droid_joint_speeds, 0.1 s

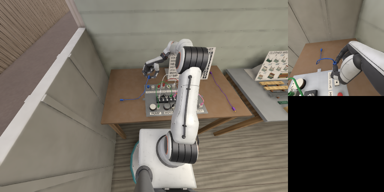R joints 5 43 76 10 104 -107, 595 114 148, -56 17 -81, 35 93 -5, 1, tips 25 49 155, 26 78 157, 9 64 89, -14 61 79, -31 60 72. Torso joints 537. Base. Head 0 56. Camera 13 156 751, 55 0 -83, 0 -100 0

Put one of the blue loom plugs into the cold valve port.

[0.27, 0.35, 0.00, 0.18, -0.06, -0.24, 1.00, 0.000, 0.000, 0.000, 0.000, 0.000, 0.000, 0.000, 0.000, 0.000, 0.000, 0.000, 0.000, 0.000, 0.000, 0.000, 0.000, 0.000, 0.000, 0.00, 0.00, 0.00]
